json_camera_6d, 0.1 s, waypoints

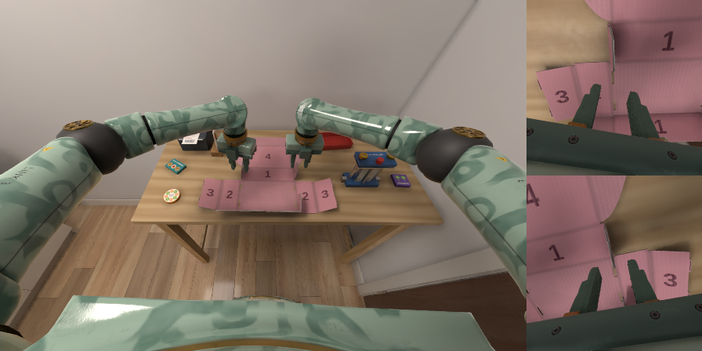R 128 -41 651, 1 59 81, 100 1 -2, 36. L -80 -29 630, 0 65 76, 95 23 -19, 36. Base. Head 2 53. Camera 1409, 0 -60 -80
{"right": {"position": [0.128, -0.041, 0.651], "rotation": [0.014, -0.810, 0.587, 1.000, 0.006, -0.017], "gripper": 0.036}, "left": {"position": [-0.080, -0.029, 0.630], "rotation": [0.297, -0.728, 0.618, 0.955, 0.229, -0.188], "gripper": 0.036}, "base": [0.000, 0.000, 0.000], "head": [0.036, 0.925]}

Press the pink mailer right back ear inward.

{"right": {"position": [0.128, -0.051, 0.663], "rotation": [0.021, -0.815, 0.579, 1.000, 0.012, -0.020], "gripper": 0.036}, "left": {"position": [-0.091, -0.032, 0.629], "rotation": [0.037, -0.755, 0.655, 0.999, 0.027, -0.024], "gripper": 0.036}, "base": [0.000, 0.000, 0.000], "head": [0.023, 0.924]}
